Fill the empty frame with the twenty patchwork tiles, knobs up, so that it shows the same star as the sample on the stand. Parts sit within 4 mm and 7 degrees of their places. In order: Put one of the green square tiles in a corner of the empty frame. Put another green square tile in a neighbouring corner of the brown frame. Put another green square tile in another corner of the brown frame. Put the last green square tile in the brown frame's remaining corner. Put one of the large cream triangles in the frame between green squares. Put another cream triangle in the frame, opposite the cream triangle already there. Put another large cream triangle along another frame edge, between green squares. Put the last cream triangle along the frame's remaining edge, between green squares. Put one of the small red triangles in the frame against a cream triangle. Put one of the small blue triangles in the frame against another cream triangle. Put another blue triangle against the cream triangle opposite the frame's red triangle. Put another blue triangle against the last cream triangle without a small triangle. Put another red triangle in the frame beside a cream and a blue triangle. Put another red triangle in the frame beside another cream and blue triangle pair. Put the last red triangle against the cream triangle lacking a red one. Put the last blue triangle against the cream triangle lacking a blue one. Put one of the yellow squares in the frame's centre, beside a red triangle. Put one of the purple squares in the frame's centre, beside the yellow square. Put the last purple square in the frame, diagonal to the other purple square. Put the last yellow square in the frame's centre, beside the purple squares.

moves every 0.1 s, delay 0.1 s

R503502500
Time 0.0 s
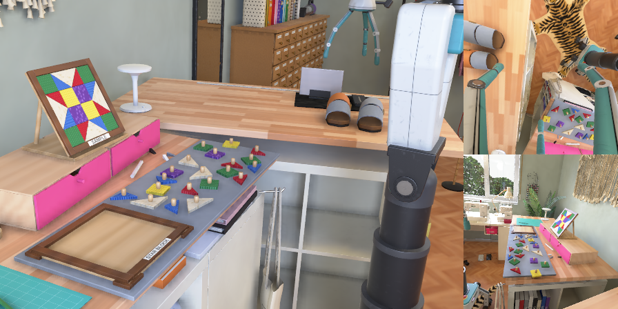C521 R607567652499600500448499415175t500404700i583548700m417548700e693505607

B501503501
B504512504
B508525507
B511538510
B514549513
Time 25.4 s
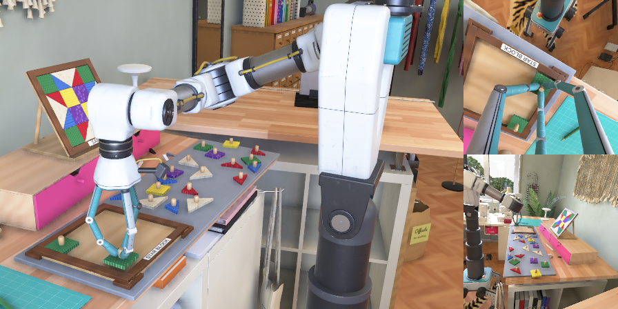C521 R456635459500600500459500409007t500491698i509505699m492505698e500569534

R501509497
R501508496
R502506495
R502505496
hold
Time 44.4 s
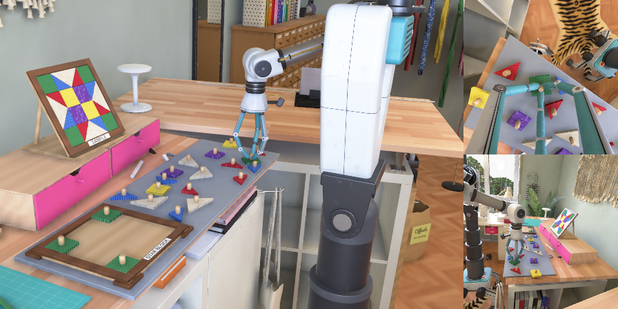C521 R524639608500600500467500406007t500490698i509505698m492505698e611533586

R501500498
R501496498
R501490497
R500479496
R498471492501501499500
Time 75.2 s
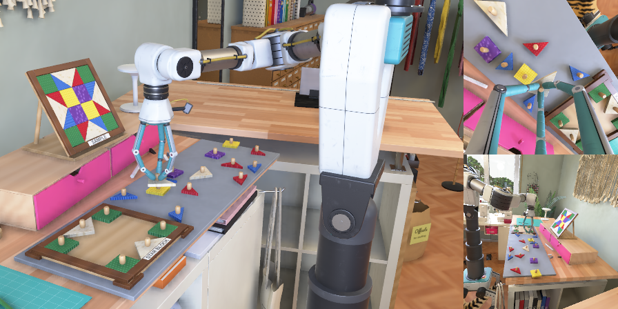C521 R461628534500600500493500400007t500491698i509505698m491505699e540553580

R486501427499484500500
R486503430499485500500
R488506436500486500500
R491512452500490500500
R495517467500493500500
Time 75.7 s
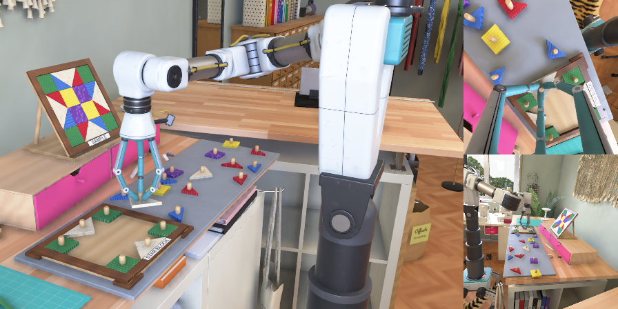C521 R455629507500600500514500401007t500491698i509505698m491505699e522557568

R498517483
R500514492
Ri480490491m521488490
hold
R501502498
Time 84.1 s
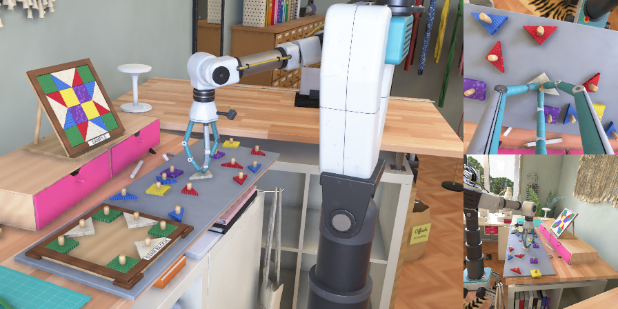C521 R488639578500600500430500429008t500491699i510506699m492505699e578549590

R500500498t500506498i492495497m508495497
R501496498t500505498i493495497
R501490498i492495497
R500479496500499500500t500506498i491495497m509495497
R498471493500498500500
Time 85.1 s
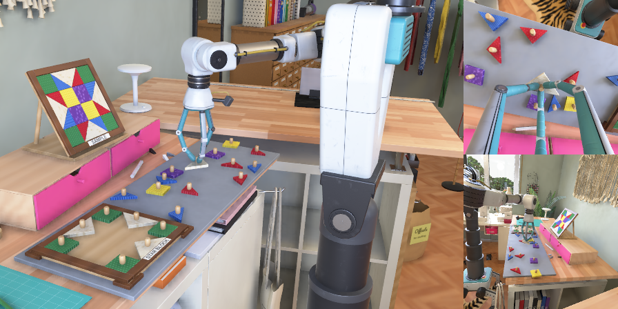C521 R484628569500600500440500420008t500490699i510506699m492505699e574548590

R474500437500476500500i493496497
R474500436500476500500m507496497
R474501436500476500500m508496497
R474501436500476500500t500507498i491494497m510495496
R474501436500476500500i490494496
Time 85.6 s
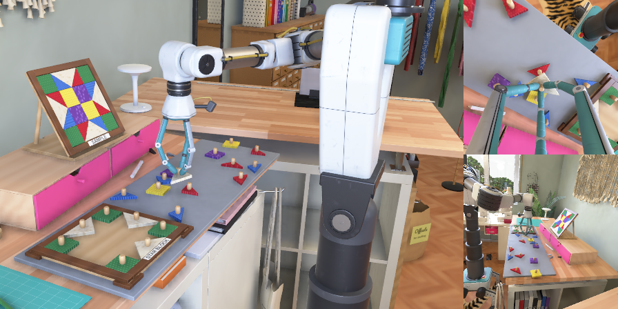C521 R473628545500600500468500405008t500490699i510506699m492505699e556553586

R475501436500475500500m511494496
R475501436500475500500m510494496e458504480
R475501437500476500500i491495497
R474500437500476501500t500506498m509495497
R474500437500476501500i492495497
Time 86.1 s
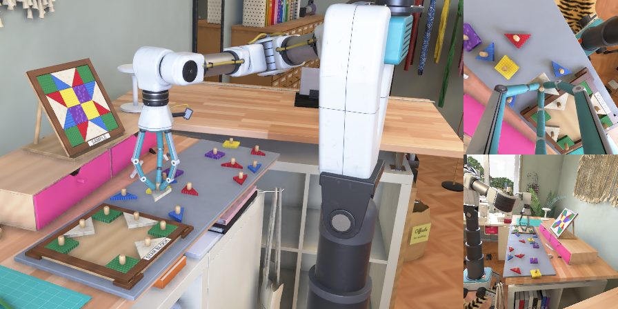C521 R463628520501600500501500400008t500490699i510506699m492505699e534556577

R474500436500476501500m508496497
R474501436500476500500t500505498i492496497
R474501436500476500500i493496497
R474501437499476500500
R475501437499475500500t500506498i491495497m509495496
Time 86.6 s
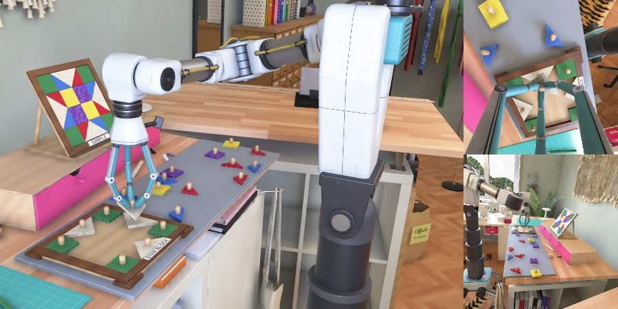C521 R452628496500600500534500406008t500490699i511506699m492505699e515558561

R475501437500475500500t500507498i490494497m510494496
R475501437500476501500t500508498i489494496m511494496
R476503440500477501500e474494463
R478506445500479501500t500507498i490495496m510495496e479494467
R484511459500484501500t500505498i492496497m508495496
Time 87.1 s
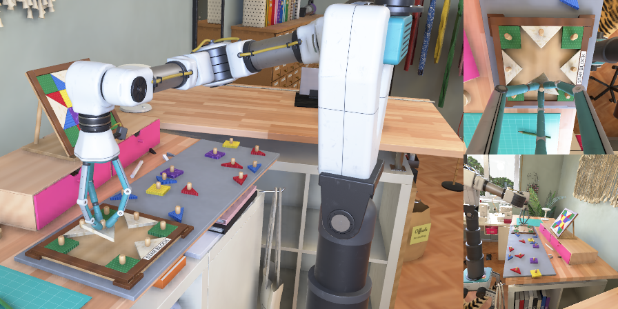C521 R442628472500600500563500422008t500491699i510506699m492505699e499558542

R490516472500490501500t500504499i494497498m507496497
R495516485t500503499i495497498m506497498
R498514493499498500500
Ri495497498
Rm506497498
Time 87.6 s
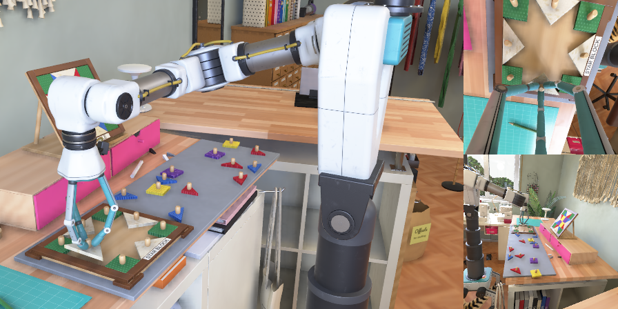C521 R438633463500600500571500430009t500490699i511506699m492505699e494558532

hold
R501502498
Rm505497498
hold
R501501499501500500500
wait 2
R500503499500498500500
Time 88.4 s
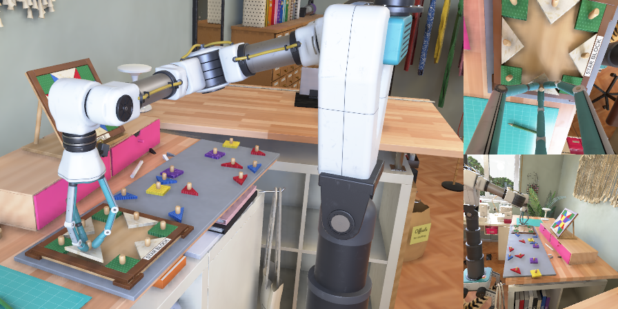C521 R438634463500600500572500430009t500490699i511506699m492505699e495559532

R500505499500496500500
R500508500
R500509499
R500509499
R500508498
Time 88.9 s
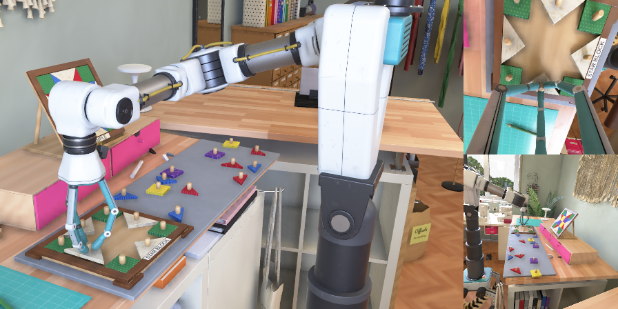C521 R438635464500600500574500433009t500490699i511506699m492505699e495560531

R500506497
R501505497
R501503497
hold
hold
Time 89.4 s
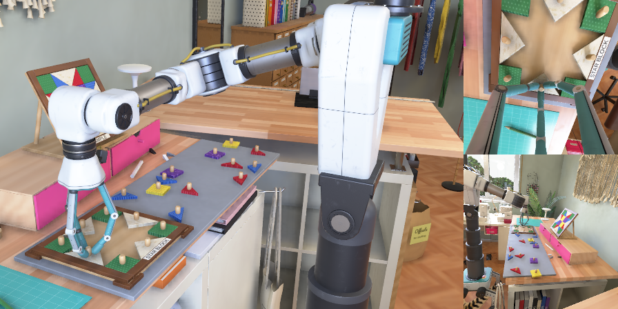C521 R438637463500600500574500433009t500490699i511506699m492505699e495561531

R500502498
Rt500503499i496498498m505498498
Rt500501500i498499500m502499500
Rt500499500i501500500m499500500
Rt500498500i501501500m498501500
Rt500498500i501501500m498501500
Rt500498500i502501500m498501500
Rt500494500i505503500m494503500
Rt500493500m494504500
Rm495503500
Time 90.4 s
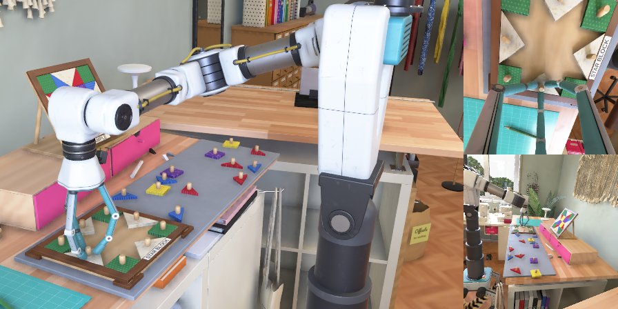C521 R438638463500600500574500433021t500484699i516509699m486508699e495561531

hold
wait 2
R501500499
R501497499
R501492499
R501483500
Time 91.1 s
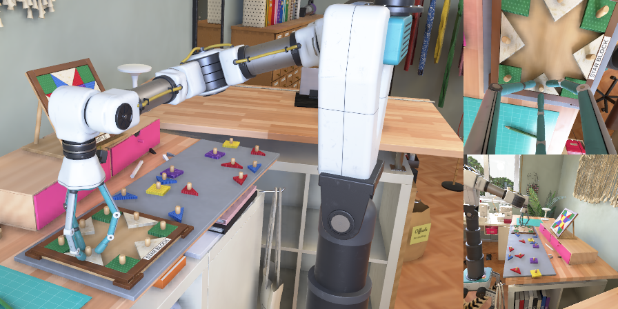C521 R438637463500600500574500433027t500480699i517510700m483510699e495561531

R503475503
R508475514500502500500
R515480526500504500500
R522489541500505499500
R527495551500506499500
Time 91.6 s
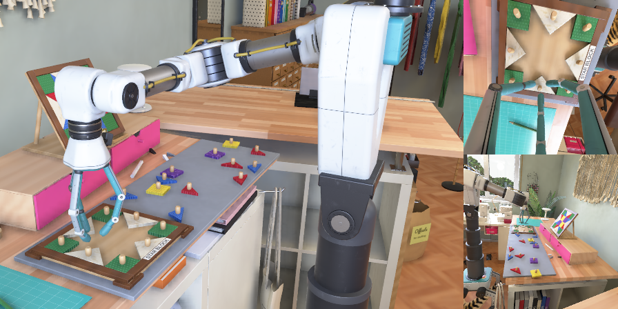C521 R440629469500600500572500431027t500480699i517510700m483510699e496557536

R530499556500507499500
R532501558501508500500
R533501559501508500500e549494561
R532501559501508499500
R532501559501507499500
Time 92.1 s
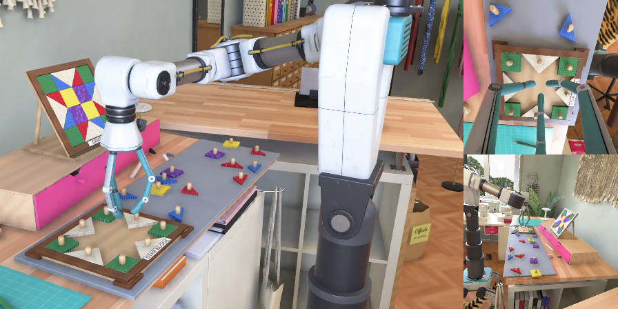C521 R452628491499600500565500424027t500480699i517510700m483510699e509557556

R532501559500507499500
R532501559500507499500
R532500559500508499500
R532500559501508499500
R532501559501508499500
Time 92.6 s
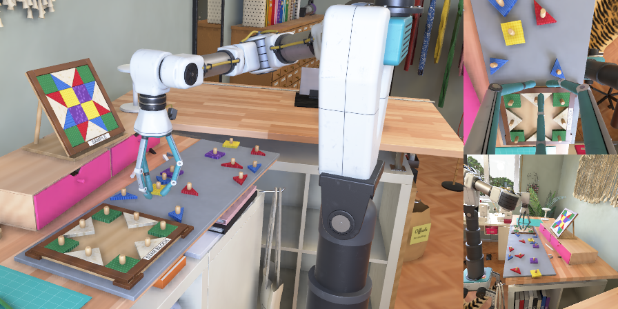C521 R465628516500600499557499418027t500480699i517510700m483510699e529555574

R533501559501507499500
R532501558501507500500
R530501555501507500500e562484524
R527503550501507500500
R521505538
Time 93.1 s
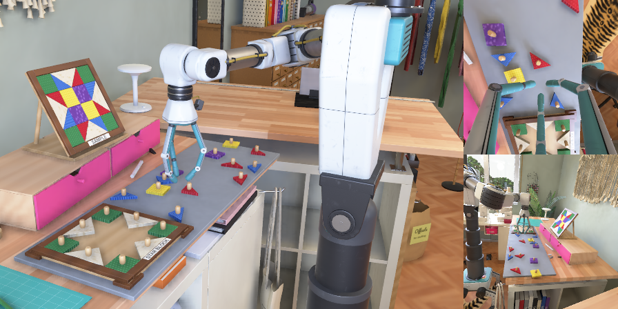C521 R477628539500600500548500413027t500480699i517510700m483510699e552551585

R514507524500503499500
R508507512
R503506504
hold
hold
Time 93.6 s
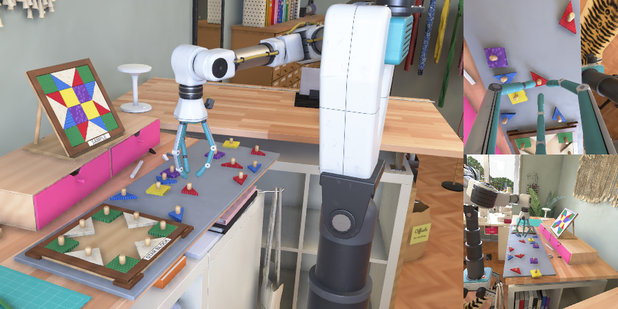C521 R482630548500600500545499411027t500480699i517510700m483510699e562549588

hold
hold
R499508499
R498515501
R498521501
R499523501t500503500i498499500m502498500
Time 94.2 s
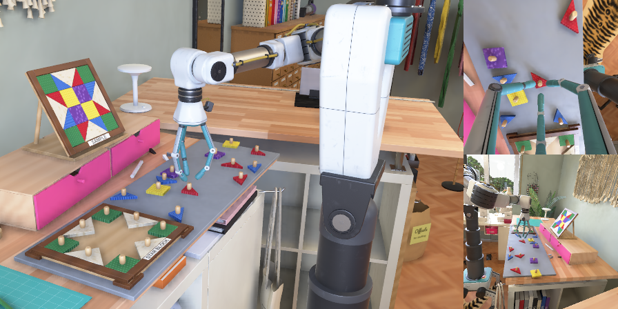C521 R481633549500600500545499411027t500480699i517510700m483510699e562550588

R501520499t500505500i496497500m504497500
R501515498
R501509497t500505500i496498500m504498500
R500505498t500505500i495498500m504498500
Rt500502499i496498499m503498499
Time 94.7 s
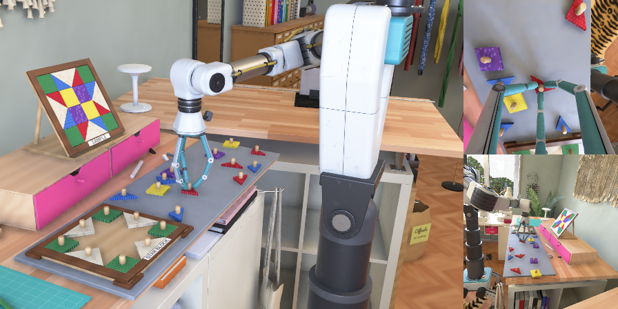C521 R481639549500600500545499411015t500487699i512507699m488507699e561553587

Rt500509496i488493495m512493495
Rt500514495i482490492m518490492
Rt500517494i478488490m522488490
R501501498t500519493i475485488m525486488
Rt500517493
Rt500516494i477486489m523487489
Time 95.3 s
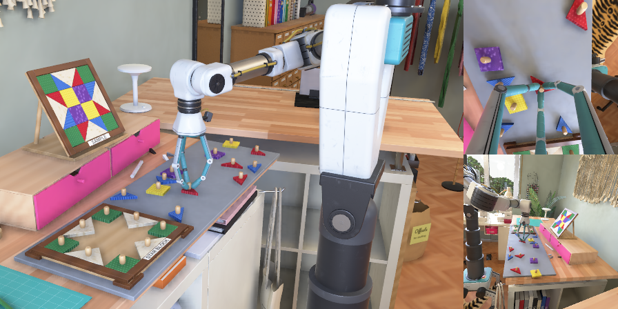C521 R481639549500600500545500411007t500491698i509505698m491505698e562553587

Ri478487490m522488490
R501499497
R501495497t500515494i478488490
R500485497t500514495m521488491
R500474496i479488490
R497469488500501500500
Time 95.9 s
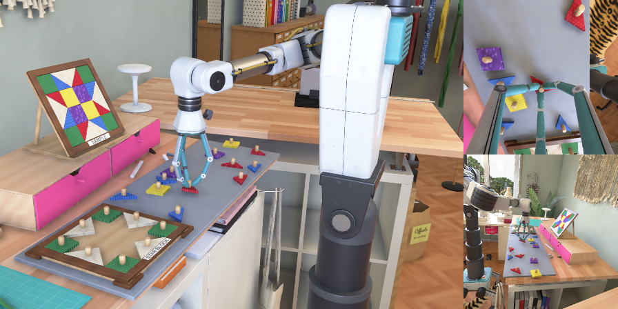C521 R481637549500600500545500411007t500491698i509506698m491505698e562552588

R494473475m521489491
R490482460500502500500e479496496
R486491447e468502491
R483497438501502499500t500513495i480488491m520489491e462506488
R482499434500503499500e459509484
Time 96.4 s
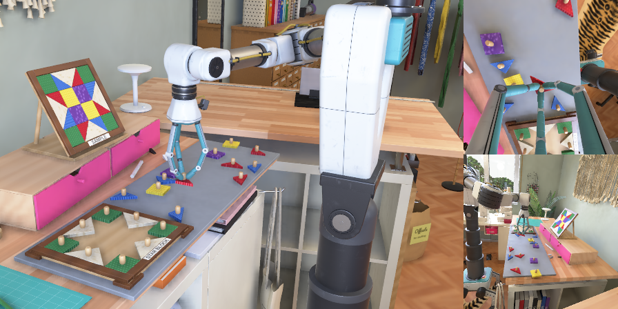C521 R478628537500600500544500410007t500491698i509505698m491505698e554550586

R482500432500503500500e459511481
R482501432500503500500e459511478
R482501433500503500500e459508476
R482501433500503500500
R482501433500503500500
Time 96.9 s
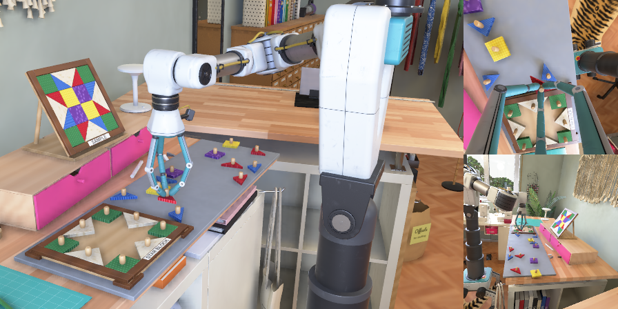C521 R470628512500600500540500408007t500491698i509505698m491505698e533555576

R482501432500503500500
R482501432500503500500
R482501432
R483502435500503501500
R485504438
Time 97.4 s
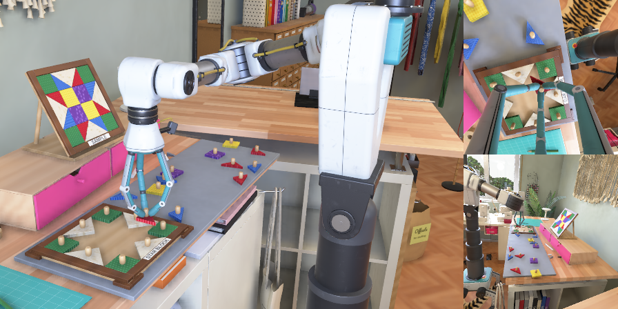C521 R462628486501600500536500407007t500491698i509505698m491505698e513559559

R487509449499502501500
R491515463499502500500
R495518478
R498516489
R500512495
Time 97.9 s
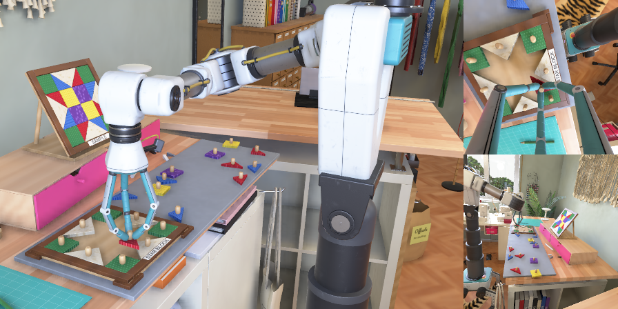C521 R458632469500600500534500406007t500491698i509505698m491505698e503563545

hold
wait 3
Ri479489491m521490491
hold
hold
R501502499
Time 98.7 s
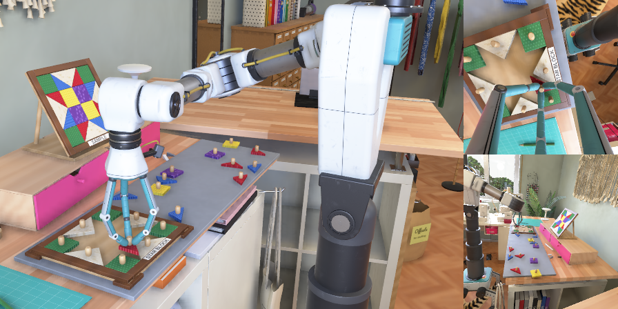C521 R458634469500600499534499406007t500491698i509506699m492505698e503565544

R501502499501500500500
hold
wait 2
R501503499500501500500
R501505499500502500500
R501508499
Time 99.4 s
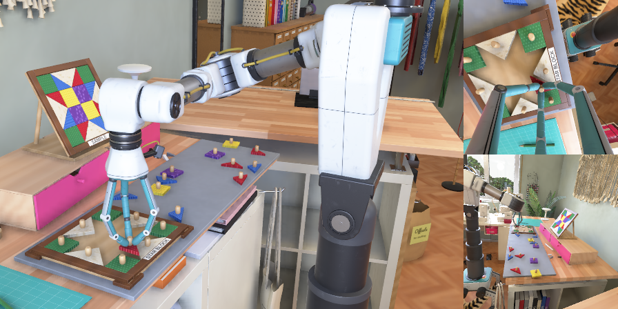C521 R458634469500600500533500406007t500491698i509506699m492505698e503565544

R501509498
R502509498
R502508497
R503506496
R503505496
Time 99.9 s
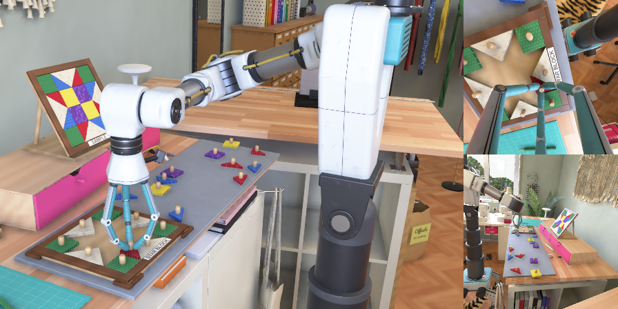C521 R458637469500600500532500405007t500491698i509506699m492505698e504566544

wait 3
R501502498
hold
hold
Rt500506498i489494496m511495496
Rt500501500i500500501m500500501
Rt500499500i501500500m499500500
Rt500499500i501501500m499501500
Rt500498499i501501499m499501499
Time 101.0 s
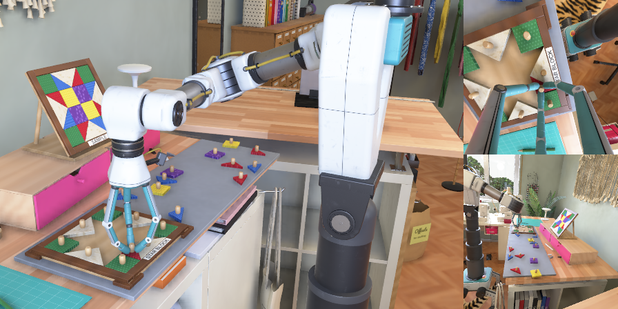C521 R459638469500600500532500405010t500490698i510506699m490506699e504567544

Rt500498500i502501500m498501500
Rt500493501i505503500m495503500
Ri505503500m495503500
Rt500495501m496502501
Ri502501501
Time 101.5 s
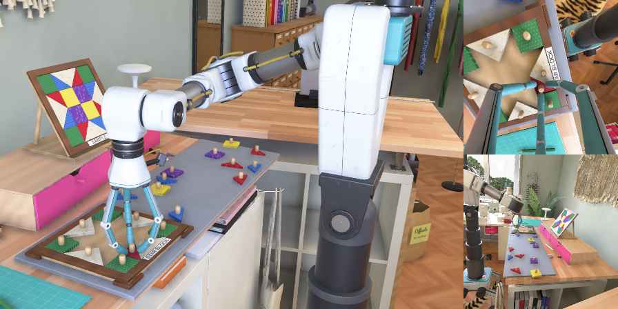C521 R459638469500600500532500405024t500482699i516509699m484509699e504567543

hold
R500501498t500499500m499500500
R500499498
R500496498i501500500
R500488499
R501478500500501500500
R504473508500504500500
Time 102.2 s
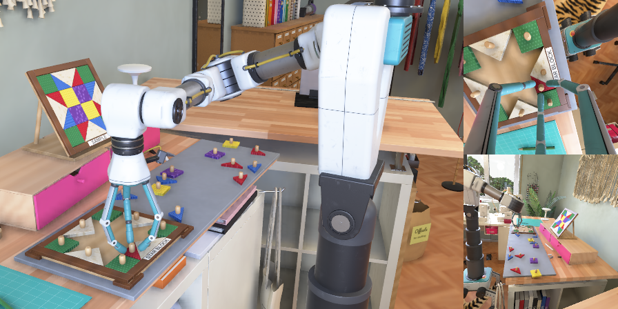C521 R459636469500600500532500405027t500480699i517510700m483510700e504566544

R509477519500508500500
R516485533500512499500
R521492545500517499500
R525497553501520499500
R526500557501521500500
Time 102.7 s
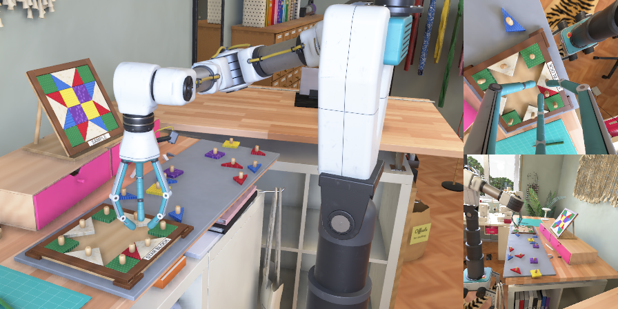C521 R463628480500600499518499402027t500480699i517510700m483510700e508563552

R527500558501521500500e558491556
R527501558501522499500
R526501556500521499500
R525503552500520499500
R521505543501517500500
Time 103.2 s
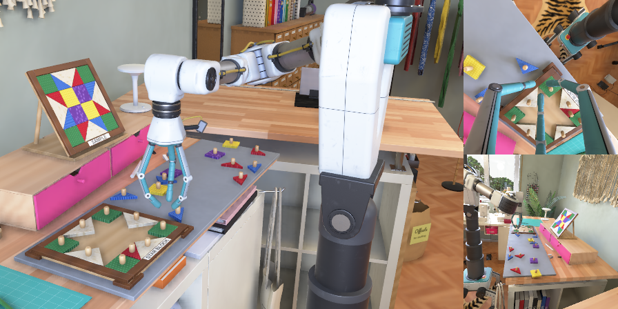C521 R474628503500600499489499401027t500480699i517510700m483510700e527561570

R515509530501512500500
R509510517501507499500
R504509507
R501507501
hold
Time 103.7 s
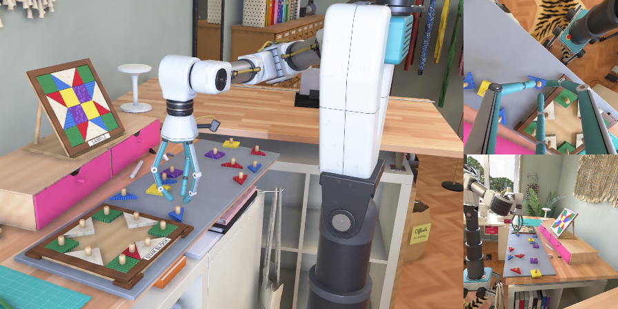C521 R479631514500600500476500403027t500480699i517510700m483510700e539561577

hold
hold
R501501498
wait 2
R499507499
R496513501
R496518501
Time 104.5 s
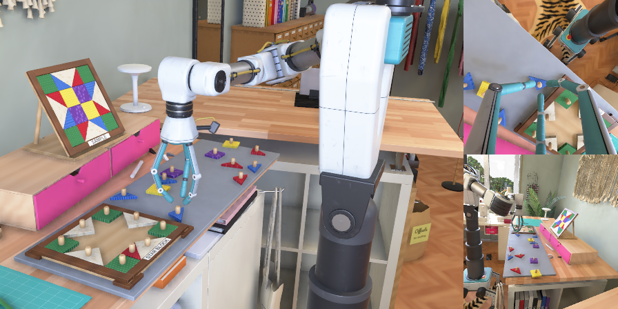C521 R478632514500600500476500403027t500480699i517510700m483510700e539562577

R498520500t500502500i497498500m503499500
R500517498t500504500i495497500m505497500
R501514498t500504500
R500509498t500504500i495497500m504497500
Rt500504500i496498500m504498500
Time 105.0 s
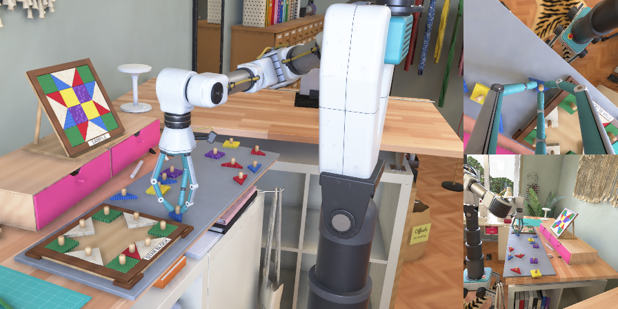C521 R477638515501600500476500403017t500484699i513507700m487507700e540565576

Rt500504500
Rt500505498i493496497m507496497
Rt500511496i485491494m515491494
Rt500514495i481489492m519489492
Ri482489492m518489492
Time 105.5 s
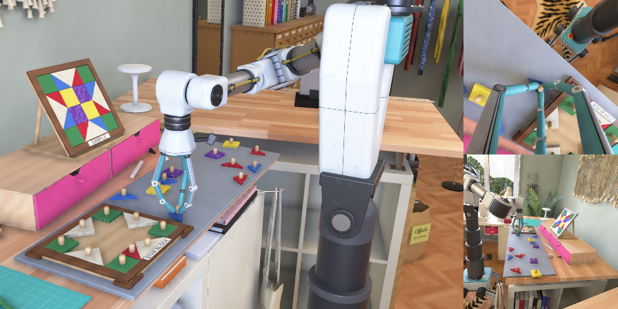C521 R477639515501600500476500403008t500489698i508505699m492505699e540565576

Rt500513495i482490492m517490492
Rt500512496i484491493m516491493
R501497498t500511496i485491493m515491493
R501491498
R499480497
